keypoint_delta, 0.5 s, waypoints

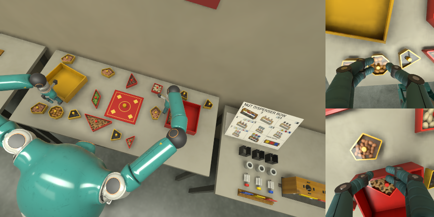R 185 1123 537, -1 100 3, 42 -2 91, 26, tips 0 -22 145, 12 21 146, -12 20 146. L -500 1102 530, 0 100 1, 93 0 -37, 26, tips 0 22 146, 12 -21 146, -12 -20 146. Base. Camera 1208, 13 89 43, 99 -14 0

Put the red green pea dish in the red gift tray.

R308499530497500493501501501t500500500i500500500m500500500 L500500500504500499495500502t500501500i500500500m500500500 B500500500
